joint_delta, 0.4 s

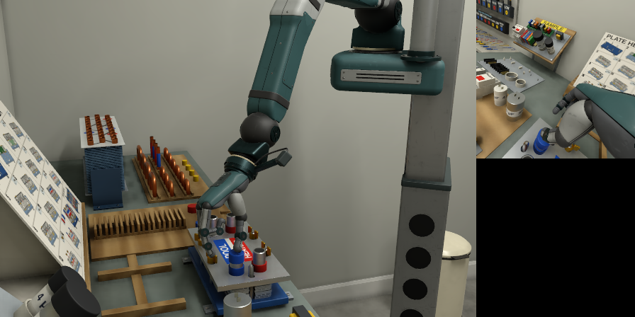R joints -73 71 82 -18 31, 228 656 113, -24 28 -93, 66 75 6, 21, tips 17 22 124, 15 73 125, 7 44 74. Torso joints 841. Base. Camera -93 1444 526, 34 -90 -28, -94 -35 0

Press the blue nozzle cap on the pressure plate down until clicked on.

R504484524489494497t498503500i501494499m500500499 T499 B500500500
